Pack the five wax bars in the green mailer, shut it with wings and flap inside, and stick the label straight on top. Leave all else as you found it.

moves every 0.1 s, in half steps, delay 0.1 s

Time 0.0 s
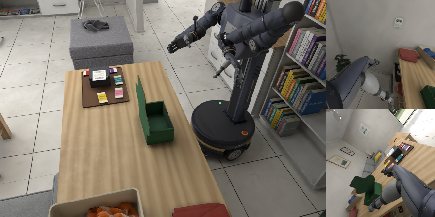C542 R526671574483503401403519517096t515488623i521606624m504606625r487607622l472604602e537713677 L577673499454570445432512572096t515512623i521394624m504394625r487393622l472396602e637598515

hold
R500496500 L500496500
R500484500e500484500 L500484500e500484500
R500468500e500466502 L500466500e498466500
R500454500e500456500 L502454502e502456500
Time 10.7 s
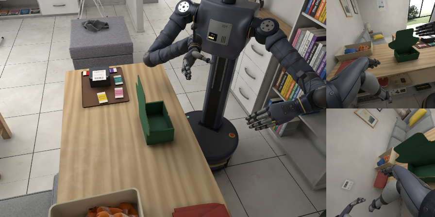C542 R542645481549503413414519453096t515488623i521606624m504606625r487607622l472604602e486688566 L596665425469586540591514540096t515512623i521394624m504394625r487393622l472396602e666660479

hold
hold
hold
hold
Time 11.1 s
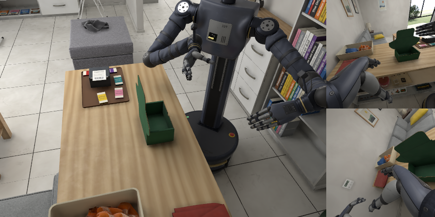C542 R542645480550503413415519451096t515488623i521606624m504606625r487607622l472604602e486687566 L598665425469586539590514541096t515512623i521394624m504394625r487393622l472396602e666660479

hold
Ri498500500m500487500r500495501
Ri496500500m500461491r500472499l501485506
Ri495500500m501444468r501440477l505454502
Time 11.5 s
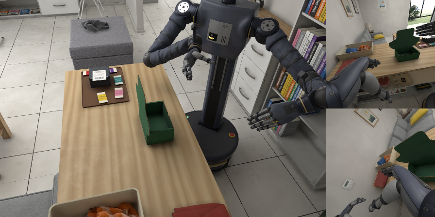C542 R543645480550503413415519451096t515488623i521606624m504603625r487605622l472604602e486687566 L598665425469586540590514541096t515512623i521394624m504394625r487393622l472396602e666660479

Rm502456454r502443452l507438477
Ri498500500m502480462r506470449l506456454
Rm501495481r502494471l504485459
Rr500500490l500500480
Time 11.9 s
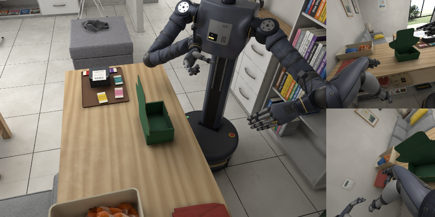C542 R543645480550503413415519452072t515488623i516604624m506544580r490540577l478539581e486687566 L598665425469586540590514541096t515512623i521394624m504394625r487393622l472396602e666660479

Rr500500497l501500495
R492506505504500502500t500506502i500494502l501500498
R470518520515502507500t500512502i500489502
R449530532525504512500t500511501i500488501e457480533
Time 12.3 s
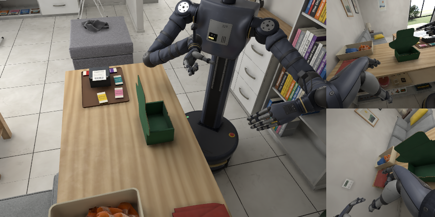C542 R542646481550504413415519452070t515489623i515604624m506543575r491540567l479539561e485687567 L598665425469586540590514541096t515512623i521394624m504394625r487393622l472396602e666660479

R437538539529504514500t500511500i500489500e446472542
R430542540533504517500t500509499i500490499e446470548
R430542540535504517500t500510500i500491500e450468548
R433542539535506517500t500504500i500495500e454468546
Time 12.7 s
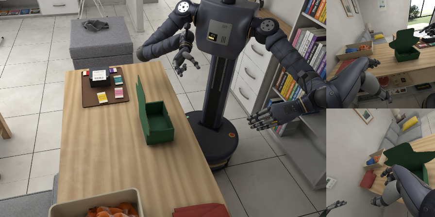C542 R529655488545528415411519459046t515505625i515588626m506543575r491540566l479539560e475682576 L598665425469586540590514541096t515512623i521394624m504394625r487393622l472396602e666660479

R433542539535506517500t500504500i500497500e460468547
R432542541535504517500t500501500i500497500m500500499e464468549
R432544541533504517500t500511499i500488499m500500498r500500498l500500498e468468550
R431544538533506517500t500499500i500499500m500501500r499500500l500500499e470468546
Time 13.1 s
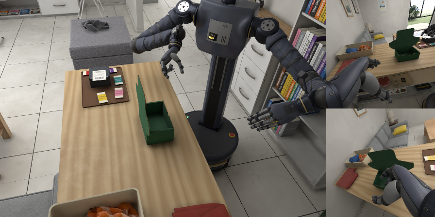C542 R513665497537554425407517467037t515510625i515581625m506543574r491540566l479539560e466675587 L598665425469586540590514541096t515512623i521394624m504394625r487393622l472396602e666660479

R431542536535506517500t500499500i500504500m500500501l500500501
R433544537535504517500m500500501r500500501l500500501
R433546539535504517500
R433546539535506517500
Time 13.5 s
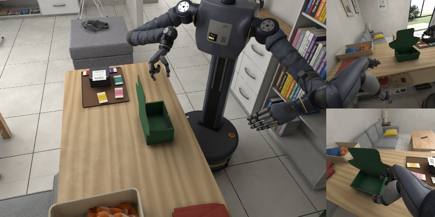C542 R498676506526575440404513474036t515512624i515581625m506543574r490540566l479539560e460669597 L598665425469586540590514541096t515512623i521394624m504394625r487393622l472396602e666660479

R431546538535506517500
R429548538533504517500e489476535
R426552542531504515500e491476541
R424552544527504514500e494478546
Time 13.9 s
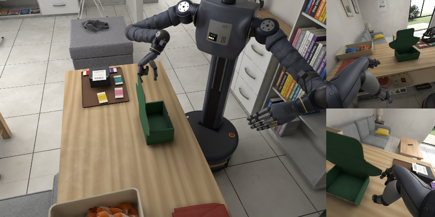C542 R482687516514591461402506480036t515512624i515582625m506543574r490540566l479539560e457664605 L598665425469586540590514541096t515512623i521394624m504394625r487393622l472396602e666660479

R424554546523504512500
R422554546517502507500
R420554546510502505500
R420554546506502504500
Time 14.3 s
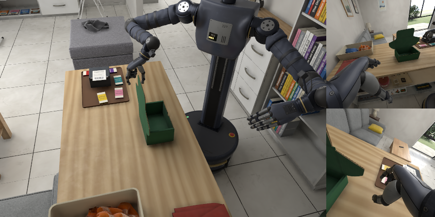C542 R465699526505597477402501483036t515512624i515582625m506543574r490540566l479539560e456659616 L598665425469586540590514541096t515512623i521394624m504394625r487393622l472396602e666660479

R422554548
R424552548
R430548542
R445538534
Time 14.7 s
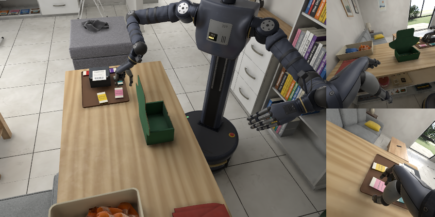C542 R447711536504598480401500484036t515512624i515582625m506543574r490540566l479539560e457653630 L598665425469586540590514541096t515512623i521394624m504394625r487393622l472396602e666660479

R472518518
hold
hold
hold
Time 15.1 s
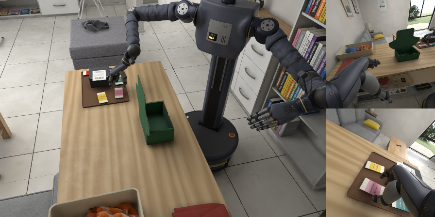C542 R440717541504598480401500483036t515512624i515582625m506543574r490540566l479539560e458650634 L598665425469586540590514541096t515512623i521394624m504394625r487393622l472396602e666660479

hold
R500516498
R500532496
R500542496500498500500
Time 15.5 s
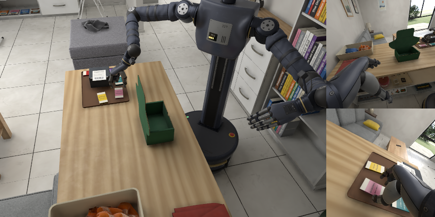C542 R440718540503598480401500484036t515512624i515582625m506543574r490540566l479539560e458651633 L598665425469586540590514541096t515512623i521394624m504394625r487393622l472396602e666660479

R500544496
R500534498
R500520500
R500510502e498498498
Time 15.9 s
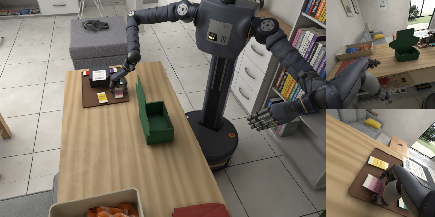C542 R440726540504598480402500483036t515512624i515582625m506543574r490540566l479539560e459655631 L598665425469586540590514541096t515512623i521394624m504394625r487393622l472396602e666660479

Rt500501500
hold
hold
Rt499505500i500496500
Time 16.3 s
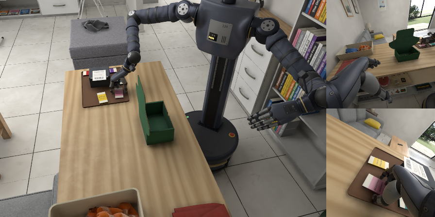C542 R440727540504598479401500483036t516512624i515582625m506543574r490540566l479539560e458655631 L598665425469586540590514541096t515512623i521394624m504394625r487393622l472396602e666660479

Rt499512500i499489500
Rt499509500i500492500m500500499r500500499l500500499
R500508500t501518497i502484497m500500497r500500497l500500497
Rt501525495i503479495m500500497l501500497
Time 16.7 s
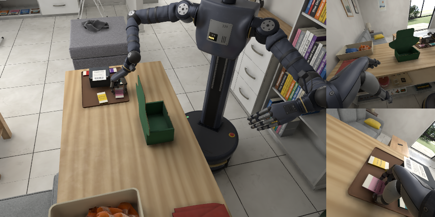C542 R440727540504598479401500483028t516516625i515575625m506543574r490540566l479539559e458655631 L598665426468586539590514541096t515512623i521394624m504394625r487393622l472396602e666660479

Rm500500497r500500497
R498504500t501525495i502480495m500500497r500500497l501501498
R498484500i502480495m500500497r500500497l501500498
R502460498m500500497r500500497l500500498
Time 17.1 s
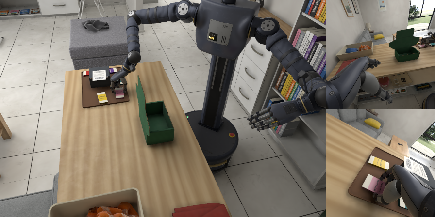C542 R440727540504598480402501483026t516517624i516572625m506543571r490540563l479539557e458655631 L598665426468586539590514541096t515512623i521394624m504394625r487393622l472396602e666660479

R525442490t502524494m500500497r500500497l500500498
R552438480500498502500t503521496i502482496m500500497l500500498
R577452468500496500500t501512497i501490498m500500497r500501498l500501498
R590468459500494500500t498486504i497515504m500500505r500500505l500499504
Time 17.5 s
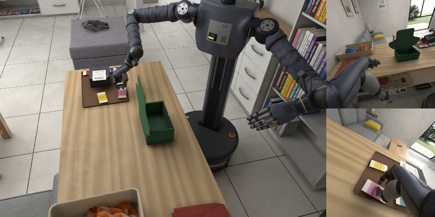C542 R445716538503598480402500482000t517538620i517555621m506543566r491540559l479540553e458653631 L598665426469586540590514541096t515512623i521394624m504394625r487393622l472396602e666660479

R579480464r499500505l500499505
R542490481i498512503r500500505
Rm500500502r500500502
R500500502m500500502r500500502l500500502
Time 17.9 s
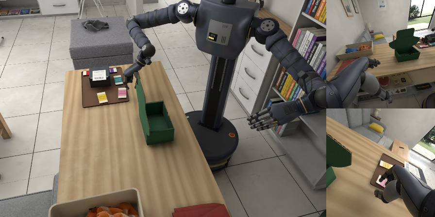C542 R461711531504598480402499480016t515525624i515569625m506543571r490540563l479539557e458660623 L598665425469586540590514541096t515512623i521394624m504394625r487393622l472396602e666660479

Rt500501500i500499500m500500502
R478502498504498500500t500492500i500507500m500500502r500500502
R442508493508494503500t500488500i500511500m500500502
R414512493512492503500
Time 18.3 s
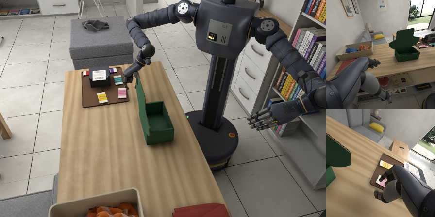C542 R460711531504598480402500479018t515524624i515571626m506543572r490540565l478539559e458659623 L598665426469586539590514541096t515512623i521394624m504394625r487393622l472396602e666660479

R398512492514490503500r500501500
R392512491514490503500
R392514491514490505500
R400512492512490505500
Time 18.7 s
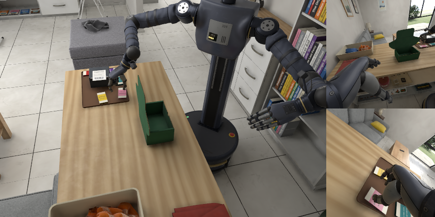C542 R438714529503600491404500472035t515512624i515581626m506543574r490540566l478539559e457658621 L598665425469586539590514541096t515512623i521394624m504394625r487393622l472396602e666660479

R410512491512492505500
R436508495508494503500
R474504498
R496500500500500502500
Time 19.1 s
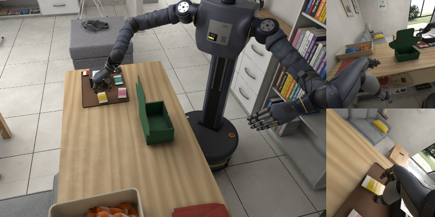C542 R419717528501600500406501466035t515512624i515581626m506543574r490540566l478539559e456659616 L598665425469586539590514541096t515512623i521394624m504394625r487393622l472396602e666660479

hold
hold
R498508500
R494522500
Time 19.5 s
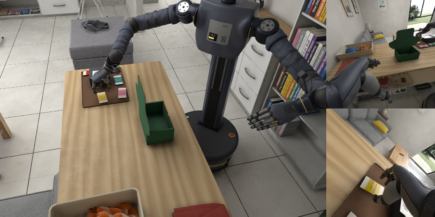C542 R418717528500600500406500466035t515512624i515581626m506543574r490540566l478539559e456659616 L598665425469586540590514541096t515512623i521394624m504394625r487393622l472396602e666660479

R492534499
R492540499500500502500e503510492
R494534501e501506492
R498522500
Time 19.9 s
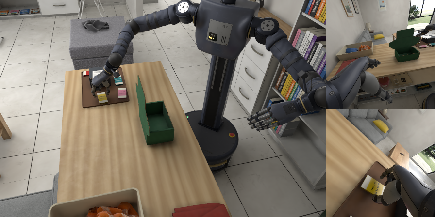C542 R417723527500600500406500466035t515512624i515581626m506543574r490540566l478539559e457661615 L598665425469586540590514541096t515512623i521394624m504394625r487393622l472396602e666660479

R500512500
hold
hold
Rt500502500i500499500
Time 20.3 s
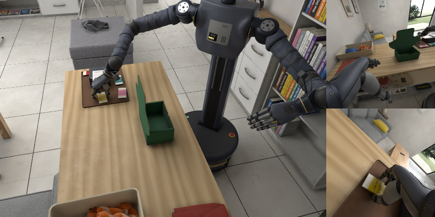C542 R416726527499600500406499466035t515512624i515581626m506543574r490540566l478539559e457662614 L598665425469586540590514541096t515512623i521394624m504394625r487393622l472396602e666660479

R500500500500498498500t500507500i500491500
Rt500506500i500489500
Rt500505500i500494500
Ri500495499
Rt501512498i502487497m500500498r500500498l501501499
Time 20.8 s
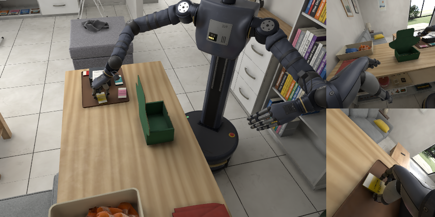C542 R416726527500600500406500465028t515516624i515575626m506543574r490540566l478539559e457662614 L598665425469586540590514541096t515512623i521394624m504394625r487393622l472396602e666660479

Rt502521496i503479495m500500497r500500497l501500497
R500498500t502524495i503477494m500500497l501500497
R500482500t502524495i503476494m500500497r500500497
R504460500m500500497r500500497l500500498
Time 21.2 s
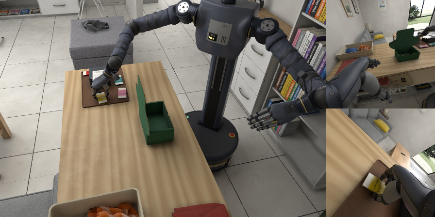C542 R416726527500600500406500465025t515518624i515573625m506543571r490540563l479539557e457662614 L598665425469586540590514541096t515512623i521394624m504394625r487393622l472396602e666660479

R522444500m500500497l500500498
R546438500500502500500t502525494m500500497r500500497l500501498
R576450498500504500500
R596468498502506500500m500500497r500501497l500501498
